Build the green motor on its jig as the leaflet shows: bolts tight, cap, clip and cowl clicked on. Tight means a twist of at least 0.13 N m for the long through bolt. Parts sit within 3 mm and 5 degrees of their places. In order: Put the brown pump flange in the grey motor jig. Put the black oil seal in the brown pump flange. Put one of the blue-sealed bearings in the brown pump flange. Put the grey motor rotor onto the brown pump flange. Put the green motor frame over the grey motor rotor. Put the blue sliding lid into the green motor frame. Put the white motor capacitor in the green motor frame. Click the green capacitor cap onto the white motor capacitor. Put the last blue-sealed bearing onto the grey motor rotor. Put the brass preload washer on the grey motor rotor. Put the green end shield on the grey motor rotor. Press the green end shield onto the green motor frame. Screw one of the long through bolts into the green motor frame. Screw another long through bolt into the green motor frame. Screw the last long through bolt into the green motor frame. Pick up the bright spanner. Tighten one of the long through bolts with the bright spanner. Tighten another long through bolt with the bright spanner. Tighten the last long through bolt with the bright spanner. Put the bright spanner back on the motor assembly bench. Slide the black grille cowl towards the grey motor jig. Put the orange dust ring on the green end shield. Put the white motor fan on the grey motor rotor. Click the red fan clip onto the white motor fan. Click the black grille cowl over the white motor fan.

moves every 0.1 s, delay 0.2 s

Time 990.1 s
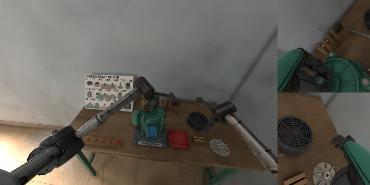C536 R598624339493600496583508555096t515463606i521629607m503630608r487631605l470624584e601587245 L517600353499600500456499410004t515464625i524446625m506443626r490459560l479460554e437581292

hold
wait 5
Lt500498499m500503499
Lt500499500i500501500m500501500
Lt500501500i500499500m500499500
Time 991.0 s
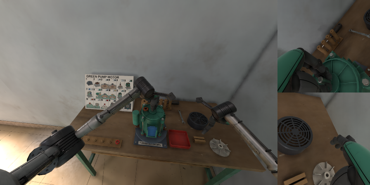C536 R598624339493600496583508555096t515463606i521629607m503630608r487631605l470624584e601587245 L517600353499600500456499410005t515465625i524446626m506443627r490459560l479460554e437581292

Lt500502500i500498500m500498500
Lt500502500i500497500m500497500
Lt500503500i500497500m500497500
Lt500507500i500491500m500493499r500500502l500500502
Lt500511500i500486500m500489499l500501502
Lt500515500i500483500m500486499l500501503
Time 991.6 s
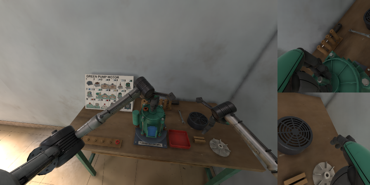C536 R598624339493600496583508555096t515463606i521629607m503630608r487631605l470624584e601587245 L517600353499600500456499410010t515467625i524443626m506440627r490459560l479460554e437581292

Lt500510500r500500502
Ll500500502
Lr500500502l500500502
Lr500500502
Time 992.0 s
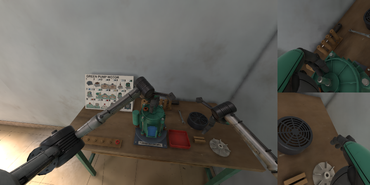C536 R598624339493600496583508555096t515463606i521629607m503630608r487631605l470624584e601587245 L517600353499600500456499410042t515482625i524425626m506425625r490459563l479461558e437581292

hold
L500496500r500501501
L500487500r500501501
L498478500
L492472502500498500500
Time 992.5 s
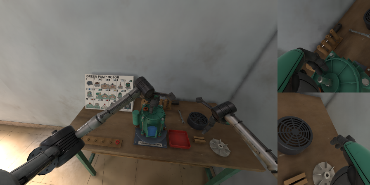C536 R598624339493600496583508555096t515463606i521629607m503630608r487631605l470624584e601587245 L517599353499600500456499410043t515483625i524424625m506424625r490460565l478461559e438580293

L484474504500496500500
L475484507500494500500
L473498507500494500500
L481509506
